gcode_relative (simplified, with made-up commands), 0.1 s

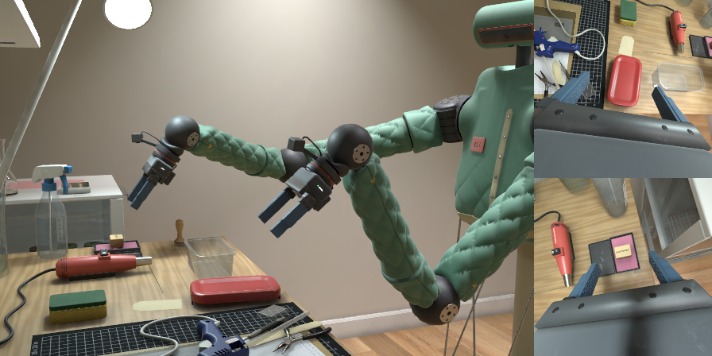R 1083 -186 127, 60 -1 -80, -3 -100 0, 86. L 877 252 151, 73 -10 -68, -14 -99 0, 110. Camera 1236 1237 395, -33 -93 -15, -94 33 0

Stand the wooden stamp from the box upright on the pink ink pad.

T1 G91 G1 X-7.5 Y0.0 Z7.6 A-0.2 B-1.3 C-0.1 S89.8
T2 G91 G1 X0.0 Y-0.3 Z0.0
